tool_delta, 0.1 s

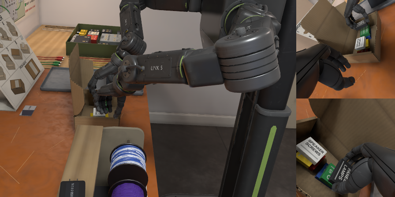R -117 479 1047, 0 100 1, -98 0 -18, 50, tips 13 7 105, 18 70 105, 3 69 105, -11 68 102, -23 66 92. L -65 432 822, -6 100 6, 68 9 -73, 20, tips 12 -23 104, 18 -55 105, 3 -56 105, -11 -56 102, -23 -58 91. Base. Camera 563, 4 42 91, 100 -9 0

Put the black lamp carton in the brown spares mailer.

R499506524500500500485t500514499i500493499m500495499r500499500l500500500 L500500500500500500501t500500500i500500500m500500500l500500500 B500500500
